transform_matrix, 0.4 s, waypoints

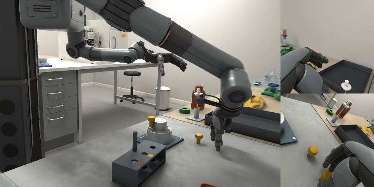R 625 -259 36, 0 0 -100, 24 97 0, 32, tips 17 23 124, 26 70 124, 6 71 125, -13 40 63. L 541 152 216, 43 -64 -64, -90 -29 -32, 96, tips 17 13 122, 29 -106 123, 6 -107 125, -18 -107 121. Base. Camera 341 -971 337, 4 98 -21, 100 -3 4
right matrix: -0.971 0.237 0.002 0.625 0.237 0.971 0.002 -0.259 -0.002 0.002 -1.000 0.036; gripper: 0.032; thumb: 0.017 0.023 0.124; index: 0.026 0.070 0.124; middle: 0.006 0.071 0.125; ring: -0.013 0.040 0.063
left matrix: -0.026 -0.902 0.432 0.541 -0.714 -0.286 -0.639 0.152 0.700 -0.325 -0.636 0.216; gripper: 0.096; thumb: 0.017 0.013 0.122; index: 0.029 -0.106 0.123; middle: 0.006 -0.107 0.125; ring: -0.018 -0.107 0.121
base: 0.000 0.000 0.000

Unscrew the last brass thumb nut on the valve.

right matrix: -0.953 0.304 0.002 0.627 0.304 0.953 0.002 -0.259 -0.001 0.003 -1.000 0.069; gripper: 0.033; index: 0.026 0.072 0.124; middle: 0.006 0.072 0.125; ring: -0.013 0.041 0.066
